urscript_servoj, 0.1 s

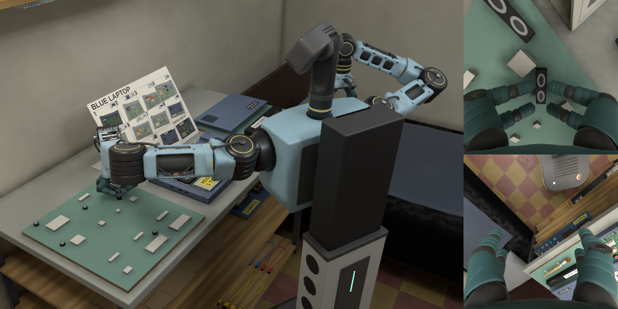R joints 111 85 -79 135 115 -110 -24, 300 -291 1043, 0 0 -100, 20 98 0, 112, tips 19 -66 131, 19 66 131, -19 66 131, -19 -66 131. L joints 109 76 -123 88 95 -75 86, 454 474 841, 0 0 -100, -24 -97 0, 16, tips 19 16 109, 19 -16 109, -19 -16 108, -19 16 109. Torso joints 635. Base. Camera -769 718 1740, 74 -41 -53, -48 -88 0
servoj([1.9424, 1.4855, -1.3872, 2.3637, 2.0051, -1.9241, -0.4119]) # right
rq_move(0) # right
set_thumb([0.019, -0.066, 0.131]) # right
set_index([0.019, 0.066, 0.131]) # right
set_middle([-0.019, 0.066, 0.131]) # right
set_ring([-0.019, -0.066, 0.131]) # right
servoj([1.9008, 1.3324, -2.1522, 1.5414, 1.6572, -1.3169, 1.5020]) # left
rq_move(219) # left
set_thumb([0.019, 0.016, 0.109]) # left
set_index([0.019, -0.016, 0.109]) # left
set_middle([-0.019, -0.016, 0.108]) # left
set_ring([-0.019, 0.016, 0.109]) # left
set_torso([0.635])
set_base([0.000, 0.000, 0.0000])

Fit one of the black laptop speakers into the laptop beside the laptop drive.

servoj([1.8786, 1.3228, -2.1574, 1.5368, 1.6533, -1.2908, 1.5075]) # left
rq_move(218) # left
set_middle([-0.019, -0.016, 0.109]) # left
set_base([0.000, 0.000, 0.0001])
